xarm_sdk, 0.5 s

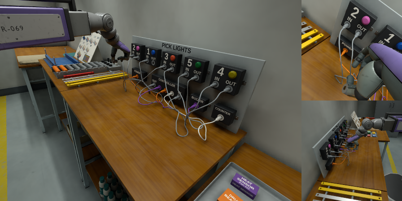R 669 216 179, -3 18 -98, 100 7 -2, 6, tips 17 30 104, 18 65 105, 6 36 87, -9 31 78, -19 32 70. Base. Camera 233 -510 390, 61 64 -46, 74 -67 6
arm.set_servo_cartesian([669.0, 216.1, 178.8, -179.1, -10.4, 93.9])
arm.set_gripper_position(54)
arm.move_thumb(17.0, 29.8, 104.2)
arm.move_index(18.1, 65.4, 104.6)
arm.move_middle(6.4, 36.0, 86.8)
arm.move_ring(-8.6, 31.3, 77.8)
arm.move_little(-18.8, 32.5, 70.4)
base.move(0.0, 0.0, 0.0)

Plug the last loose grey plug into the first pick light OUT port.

arm.set_servo_cartesian([662.3, 180.0, 140.6, -180.1, -7.7, 109.7])
arm.move_index(18.0, 65.3, 104.6)
arm.move_middle(6.4, 36.0, 86.9)
arm.move_ring(-8.6, 30.9, 76.6)
arm.move_little(-18.4, 32.8, 71.0)
